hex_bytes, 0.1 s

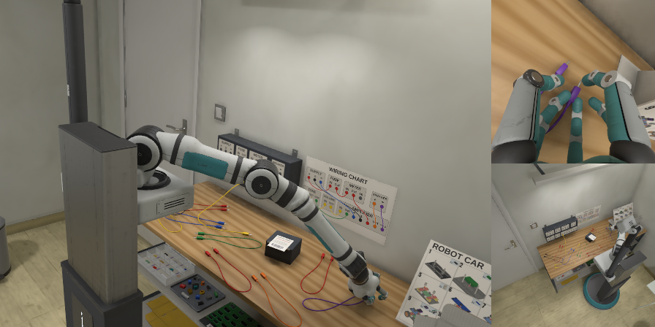R 526 889 1186, 50 76 43, 44 20 -88, 40, tips 0 -36 147, 35 -11 147, 21 29 147, 1 12 145, -7 -9 145. Base. Camera 1688, 3 34 94, 100 -9 0

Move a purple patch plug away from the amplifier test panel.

7D8809835800800800D73800800800800800800800800800800800800800800800800800800
